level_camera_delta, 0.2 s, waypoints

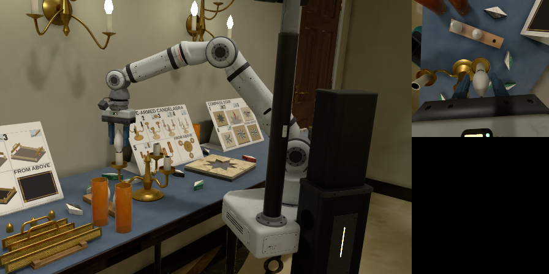R -298 336 1281, -1 100 0, -95 -1 30, 44. Base. Camera 1333, 1 23 97, 100 -4 0

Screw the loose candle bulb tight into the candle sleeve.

R500500501500446500500 B500500500
